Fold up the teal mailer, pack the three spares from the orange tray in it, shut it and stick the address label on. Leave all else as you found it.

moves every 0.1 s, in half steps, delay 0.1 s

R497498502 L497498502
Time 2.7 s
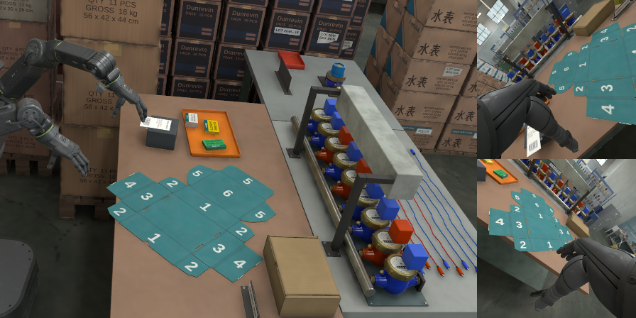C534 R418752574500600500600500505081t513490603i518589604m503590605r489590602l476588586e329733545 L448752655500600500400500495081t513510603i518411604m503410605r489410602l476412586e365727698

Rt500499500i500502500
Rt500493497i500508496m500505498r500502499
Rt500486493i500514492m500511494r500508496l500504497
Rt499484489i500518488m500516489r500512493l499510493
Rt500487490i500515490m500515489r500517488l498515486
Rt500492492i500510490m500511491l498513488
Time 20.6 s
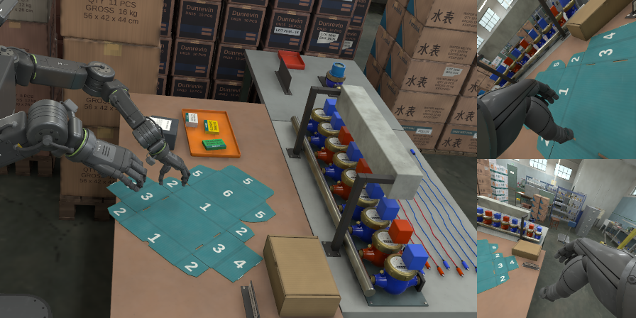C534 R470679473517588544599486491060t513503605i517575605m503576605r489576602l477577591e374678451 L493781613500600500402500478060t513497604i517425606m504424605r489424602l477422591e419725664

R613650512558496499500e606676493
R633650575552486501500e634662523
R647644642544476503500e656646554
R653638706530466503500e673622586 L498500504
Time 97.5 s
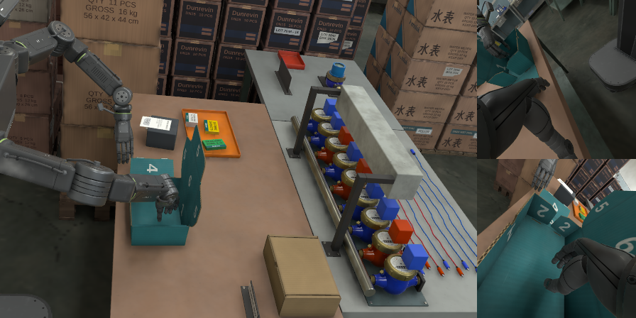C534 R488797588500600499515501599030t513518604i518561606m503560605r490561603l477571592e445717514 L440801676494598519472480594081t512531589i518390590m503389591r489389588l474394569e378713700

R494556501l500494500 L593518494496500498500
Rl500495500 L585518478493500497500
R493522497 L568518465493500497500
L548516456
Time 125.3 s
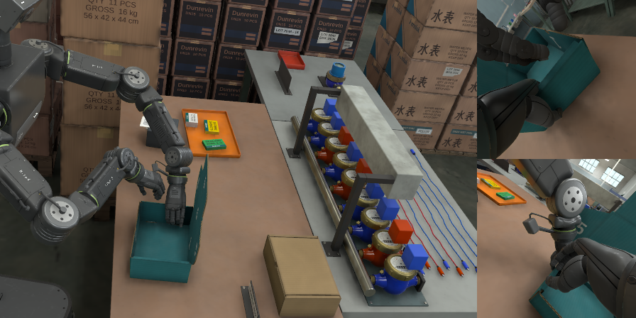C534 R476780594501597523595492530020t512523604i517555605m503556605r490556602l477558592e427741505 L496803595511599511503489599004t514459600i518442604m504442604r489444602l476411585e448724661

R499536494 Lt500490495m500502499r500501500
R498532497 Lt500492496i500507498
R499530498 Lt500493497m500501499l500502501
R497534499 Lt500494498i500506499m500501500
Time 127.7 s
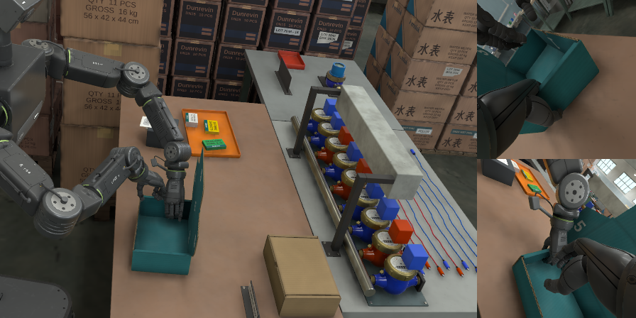C534 R476777586500600501580499560030t512518604i517560605m504561605r490561603l476563592e429731501 L494803605511599511501489599006t513460601i517442605m504442604r490443602l476411584e446723668

R497500499498498501500 L471500609500496500500e465488585
L471500612500496500500l500499500e462488582
L471500612500496500500
R498500501500500500500 L469498613500496500500
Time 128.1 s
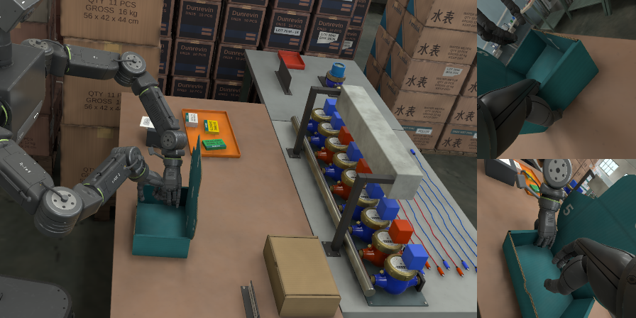C534 R476777586500600500580500561030t512518604i517560605m504561605r490561603l476563592e429730502 L490803621511599511499489599006t513460601i517442605m504442604r490443602l476409584e441720682

L469498613501496502500l500502501
L469498613501496502500
L469500613501496502500e446498564
L472500614500496500500l500499499e445496560
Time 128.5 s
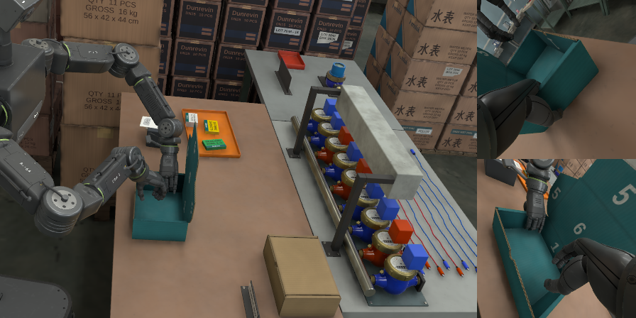C534 R476777586500600500580500560030t512518604i517560605m504561605r490561603l476563592e430730502 L486803639510599511497489599006t513460601i517442605m504442604r490443602l476411585e433720695

L472498614500496500500e443496556
L471498612500496500500t501492497e443496552
L472498607e446496545
L473498601502496499500e453496538
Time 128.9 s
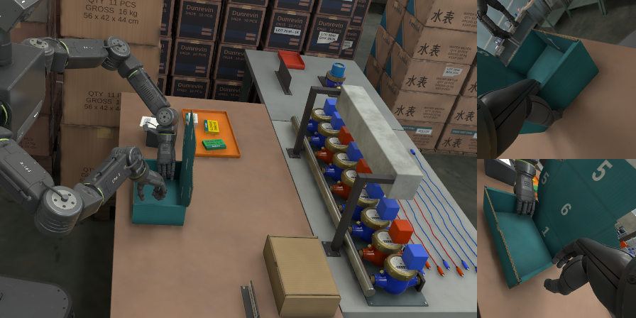C534 R476777586500600500580500560030t512518604i517560605m504561605r490561603l476563592e430730502 L481803657510599511495489599006t513460601i517441605m504442604r490443602l476410584e424719704

L476498590m500502499e461496531
L480500578t501492496i500507498
L486498553501498502500
L490498530
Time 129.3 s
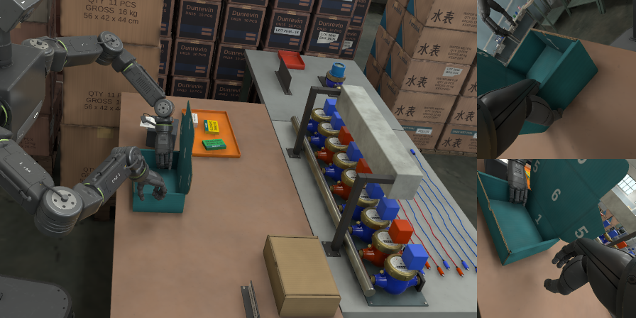C534 R476777586500600500580500560030t512518604i517560605m504561605r490561603l476563592e430730502 L478803671510599512494489599006t513460601i517441605m504442604r490443602l476410584e416718710

hold
hold
hold
hold
hold
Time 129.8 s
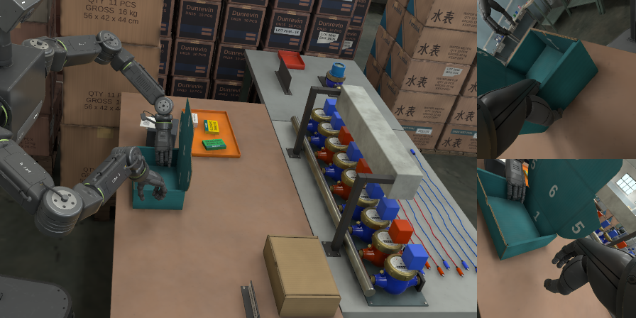C534 R476777587500600500580500560030t512518604i517560605m504561605r490561603l476563592e430730502 L477803674509599512493489599006t513460601i517441605m504442604r490443602l476410584e415718712

hold
R495500496 L498498497
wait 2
R497498495
R498498497
hold
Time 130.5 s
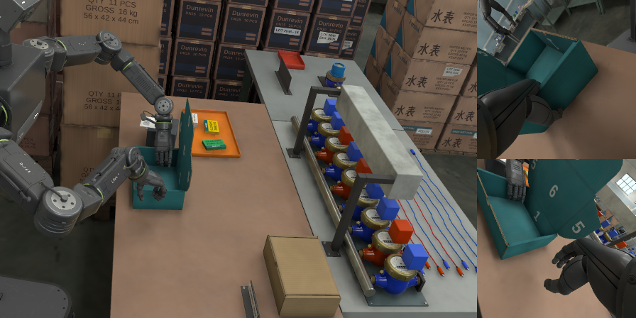C534 R476777586500600500580500560030t512518604i517560605m504561605r490561603l476563592e429730501 L477803674509599512493489599006t513460601i517441605m504442604r490443602l476410584e415718711

hold
Lt501495498i500504499m500501500r499500500
Lt500499500i500501500m500501500r499500500
Lt500501500i500499500m500499500r500499500l500499499
Lt500502500i500498500m500498500r501498500l500498499
Lt500502500i500498500m500497500r501497500l500497498
Lt500503500i500498500m500497500r500497500l500497498
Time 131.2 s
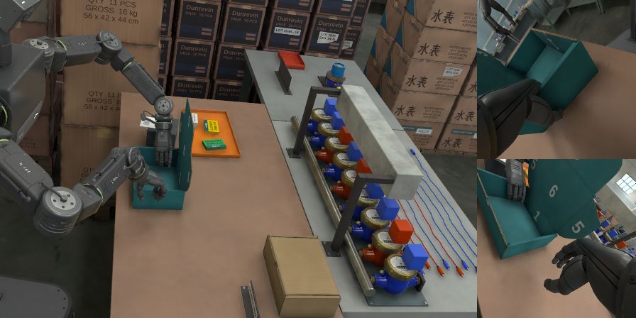C534 R476777586500600500580500560030t512518604i517560605m504561605r490561603l476563592e429730501 L477803674509599512493489599009t513462602i517439605m504441604r489442602l476409583e415718711

Lt500503500i500497500m500497500r500497500
Lt500510501m500499500
Lt499514502i501500500m500500501l500501501
Lt499514502i501502500m500502501l500503502
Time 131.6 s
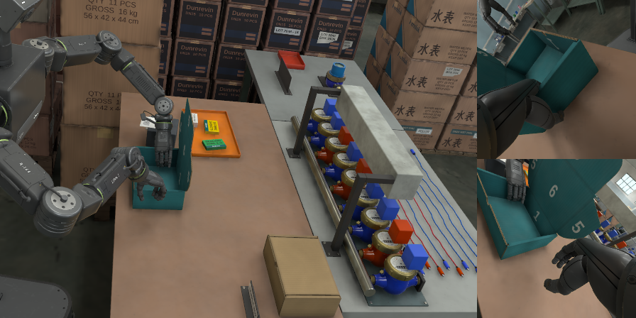C534 R476777586500600500580500560030t512518604i517560605m504561605r490561603l476563592e429730501 L477803674509599512493489599017t513466602i517436605m504437604r490439602l476406581e415718711

L500496496i500503500l500504503
L500494488t500505501
L499472484498496501500t500503500r500501500l500503503
L499434487494488506500t500502500i500501500l500503502
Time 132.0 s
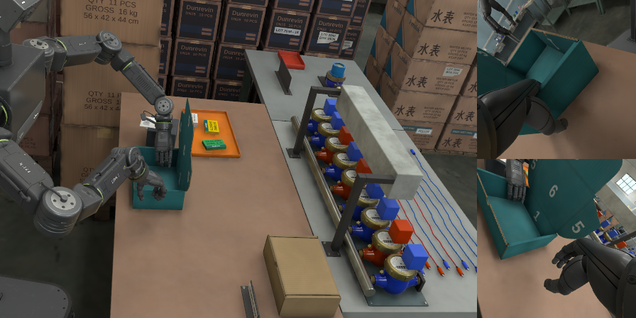C534 R476777586500600500580500560030t512518604i517560605m504561605r490561603l476563592e429730501 L478803673509599512493489599028t512480604i517439605m504439605r490438602l476410584e415718711

L498398492492478510500l500504503
L493380500488470512500l500503502
L486384508488462512500l500503501
L479406520488454507500l500503502
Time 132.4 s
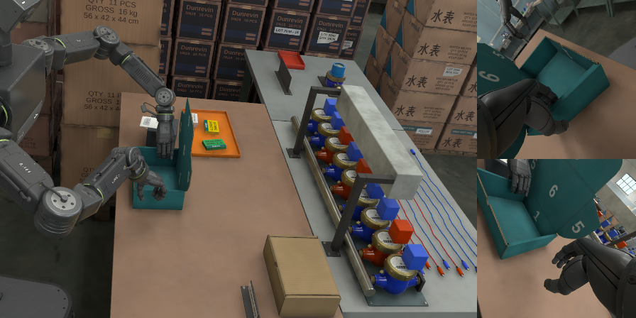C534 R476777586500600500580500560030t512518604i517560605m504561605r490561603l476563592e429730501 L477791672505599509484492598030t512482604i517440605m504439605r490439602l476414587e412714714

L471432532490444504500l500503501
L462458542491436501500l500503502
L456474551492430498500l500504502
L453484553492426498500
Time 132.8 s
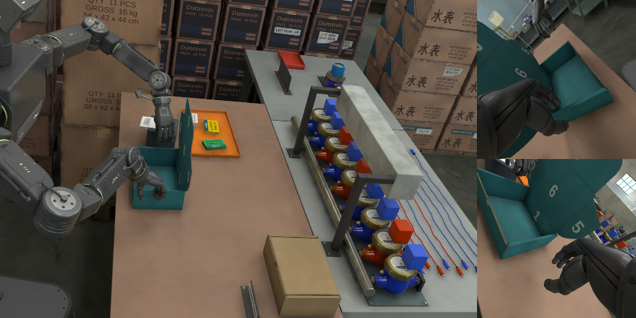C534 R476777586500600500580500560030t512518604i517560605m504561605r490561603l476563592e429730501 L474779676500600504458496591030t512482604i517440605m504439605r490439602l477418589e400710719

L458488547493434497500l500504502
L470492531l500504501
L485496514497478499500l500503501
L493498504l500502500
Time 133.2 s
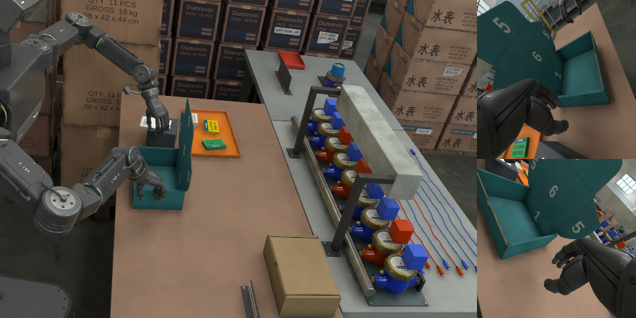C534 R476777586500600500580500560030t512518604i517560605m504561605r490561603l476563592e429730501 L467777684500600500429500571030t512482604i517440605m504439605r490439602l477424591e386709723

Ll500502500
Ll500505500
hold
Ll500505500
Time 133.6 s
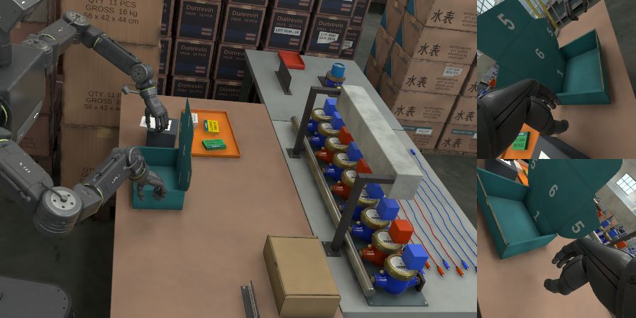C534 R476777586500600500580500560030t512518604i517560605m504561605r490561603l476563592e429730501 L467777684500600500427500568030t512482604i517440605m504439605r490439602l477427591e384709723

L498498497l500505500
R498500497 Ll500505500
Ll500504500 B500501500
R499500494 L499498494l500503500 B500502500
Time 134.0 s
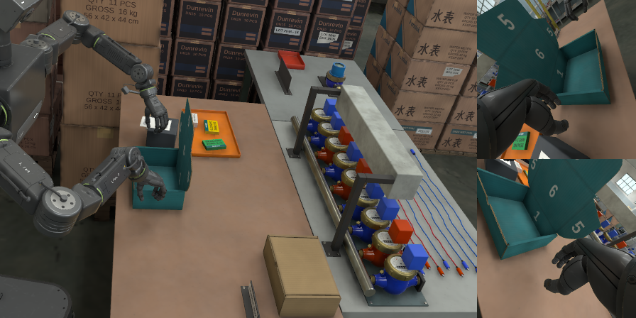C534 R476777586500600500580500560030t512518604i517560605m504561605r490561603l476563592e429730501 L467777684500600500427500568030t512482604i517440605m504439605r490439602l477435591e385709723

R498498492 L498498492 B500503500
R496498490 L496498490 B500504500
R497498488 L497498488 B500504500
R498498485 L498498485 B499505499
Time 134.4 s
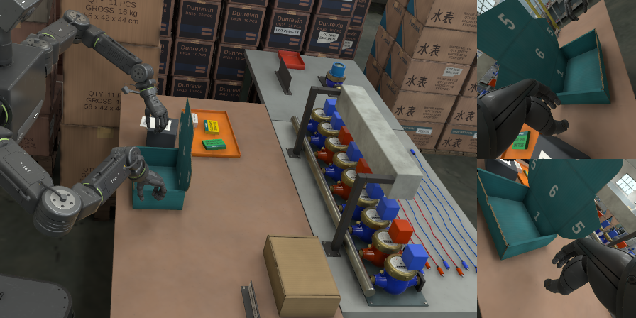C534 R476777586500600500580500561030t512518604i517560605m504561605r490561603l476563592e429730502 L467777685500600500427500568030t512482604i517440605m504439605r490439602l477437591e385709724

R498498482 L498498482 B499506499
R498498482 L497498480 B500507500
R498498482 L497498480 B500507500
R499500479 L499500479 B499508500
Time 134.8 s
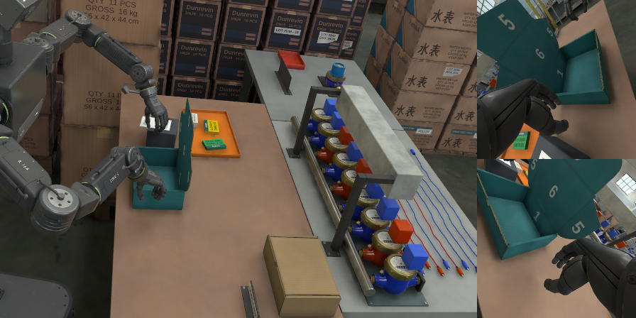C534 R476777587500600500580500560030t512518604i517560605m504561605r490561603l476563592e428730502 L467777685500600500427500568030t512482604i517440605m504439605r490439602l477437591e386709727

R499500475 L497498476 B499509499
R496498474 L496498474 B500509500
R498498473 L496498474 B500510500
R498500471 L498500471500498500500 B499511500
